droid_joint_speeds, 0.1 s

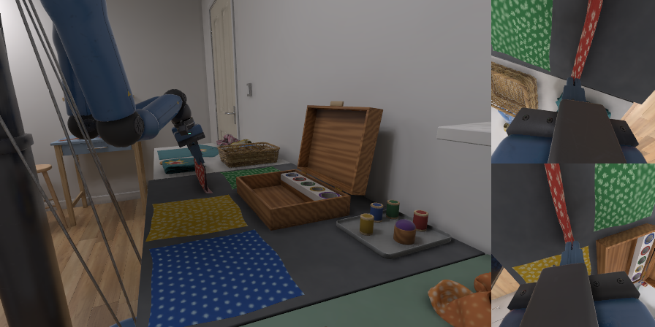R joints -53 10 95 -16 -98 -30, 396 107 116, 29 -5 -95, 94 -16 30, 2. L joints 14 -10 118 7 -92 -112, 424 274 116, 29 -5 -95, -94 16 -30, 2. Torso joints 784. Base. Camera 108 -828 332, 44 87 -24, 89 -46 -4

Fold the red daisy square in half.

[-0.19, -0.09, -0.09, -0.10, 0.13, 0.22, 1.00, 0.18, -0.30, 0.04, 0.15, 0.35, -0.20, 1.00, 0.000, 0.000, 0.000, 0.00]
